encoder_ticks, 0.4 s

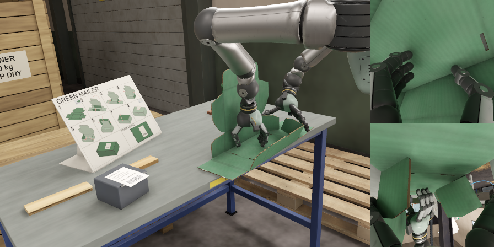R joints 90 37 -134 81 -16 48 -50, 515 -131 44, -25 71 -66, -94 -35 -2, 126, tips 0 -104 124, 23 103 128, 0 102 129, -23 101 130. L joints 94 18 -125 96 -43 -6 39, 534 36 23, 15 -20 -97, 61 79 -7, 70, tips 0 45 145, 23 -43 146, 0 -43 146, -23 -43 147. Torso joints 762. Base. Camera -277 969 541, 75 -58 -33, -63 -77 -8
3069,2473,526,2964,1862,2594,1478,126,0,-104,124,23,103,128,0,102,129,-23,101,130,3114,2256,631,3141,1554,1985,2494,70,0,45,145,23,-43,146,0,-43,146,-23,-43,147,762,0,0,2048

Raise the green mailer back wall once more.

3021,2536,602,3034,1840,2448,1382,126,0,-100,126,23,103,128,0,103,128,-23,102,128,3101,2263,630,3128,1571,2005,2478,68,0,43,146,23,-43,146,0,-43,146,-23,-43,147,760,0,0,2048
